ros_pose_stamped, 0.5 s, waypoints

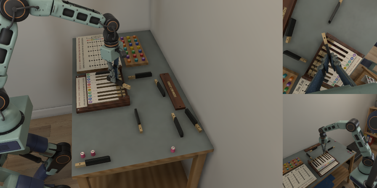R 518 152 133, -1 -1 -100, -70 -71 1, 11. Base. Camera 458 -790 839, 15 74 -66, 98 -21 -1
pose: {position: {x: 0.5175, y: 0.1519, z: 0.1330}, orientation: {x: 0.925, y: -0.380, z: -0.005, w: 0.005}}
gripper: {position: 0.0105}
base: {forward: 0.0000, left: 0.0000, turn_left: 0.000}

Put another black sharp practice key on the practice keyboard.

pose: {position: {x: 0.4785, y: 0.2772, z: 0.1250}, orientation: {x: 0.997, y: -0.068, z: -0.018, w: 0.002}}
gripper: {position: 0.0000}
base: {forward: 0.0000, left: 0.0001, turn_left: 0.000}
